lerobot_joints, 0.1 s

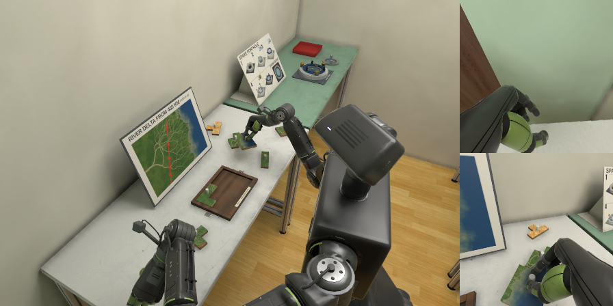R joints 10 33 38 112 36 -90 38, 447 -499 111, 39 34 -85, 67 -74 1, 3, tips 15 31 125, 16 55 126, 6 44 65, -10 43 57, -22 41 52. L joints 84 49 -89 112 46 -114 163, 512 308 122, 50 6 -87, 13 -99 1, 16, tips 15 -25 125, 15 -68 126, 6 -43 75, -10 -40 66, -21 -39 59. Torso joints 411. Base. Camera 120 633 983, 26 -73 -64, -94 -34 0
{"right_j1.pos": 9.8, "right_j2.pos": 32.9, "right_j3.pos": 37.6, "right_j4.pos": 111.7, "right_j5.pos": 35.9, "right_j6.pos": -90.2, "right_j7.pos": 37.8, "right_grip.pos": 3, "right_thumb_x.pos": 14.9, "right_thumb_y.pos": 31.5, "right_thumb_z.pos": 124.7, "right_index_x.pos": 16.1, "right_index_y.pos": 54.7, "right_index_z.pos": 126.4, "right_middle_x.pos": 6.4, "right_middle_y.pos": 44.4, "right_middle_z.pos": 64.8, "right_ring_x.pos": -10.1, "right_ring_y.pos": 42.7, "right_ring_z.pos": 57.0, "right_little_x.pos": -21.8, "right_little_y.pos": 41.3, "right_little_z.pos": 51.8, "left_j1.pos": 83.6, "left_j2.pos": 48.6, "left_j3.pos": -88.6, "left_j4.pos": 111.6, "left_j5.pos": 45.7, "left_j6.pos": -114.0, "left_j7.pos": 162.5, "left_grip.pos": 16, "left_thumb_x.pos": 15.3, "left_thumb_y.pos": -25.3, "left_thumb_z.pos": 124.7, "left_index_x.pos": 15.5, "left_index_y.pos": -68.4, "left_index_z.pos": 125.7, "left_middle_x.pos": 6.3, "left_middle_y.pos": -43.4, "left_middle_z.pos": 74.7, "left_ring_x.pos": -9.7, "left_ring_y.pos": -40.0, "left_ring_z.pos": 65.7, "left_little_x.pos": -21.2, "left_little_y.pos": -39.0, "left_little_z.pos": 59.3, "t1.pos": 411.5, "forward.pos": 0.0, "left.pos": 0.0, "turn_left.pos": 0.0}

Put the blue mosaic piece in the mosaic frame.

{"right_j1.pos": 8.2, "right_j2.pos": 31.9, "right_j3.pos": 36.9, "right_j4.pos": 115.1, "right_j5.pos": 42.2, "right_j6.pos": -91.7, "right_j7.pos": 33.7, "right_grip.pos": 0, "right_thumb_x.pos": 15.9, "right_thumb_y.pos": 40.7, "right_thumb_z.pos": 122.5, "right_index_x.pos": 18.1, "right_index_y.pos": 44.6, "right_index_z.pos": 123.3, "right_middle_x.pos": 6.3, "right_middle_y.pos": 44.4, "right_middle_z.pos": 64.6, "right_ring_x.pos": -10.2, "right_ring_y.pos": 42.9, "right_ring_z.pos": 56.9, "right_little_x.pos": -21.5, "right_little_y.pos": 41.3, "right_little_z.pos": 51.7, "left_j1.pos": 83.6, "left_j2.pos": 48.6, "left_j3.pos": -88.6, "left_j4.pos": 111.6, "left_j5.pos": 45.7, "left_j6.pos": -114.0, "left_j7.pos": 162.5, "left_grip.pos": 16, "left_thumb_x.pos": 15.3, "left_thumb_y.pos": -25.7, "left_thumb_z.pos": 124.7, "left_index_x.pos": 15.4, "left_index_y.pos": -68.5, "left_index_z.pos": 125.8, "left_middle_x.pos": 6.2, "left_middle_y.pos": -43.3, "left_middle_z.pos": 74.7, "left_ring_x.pos": -9.8, "left_ring_y.pos": -40.0, "left_ring_z.pos": 65.5, "left_little_x.pos": -21.0, "left_little_y.pos": -39.1, "left_little_z.pos": 59.3, "t1.pos": 411.5, "forward.pos": -0.1, "left.pos": 0.0, "turn_left.pos": 0.0}
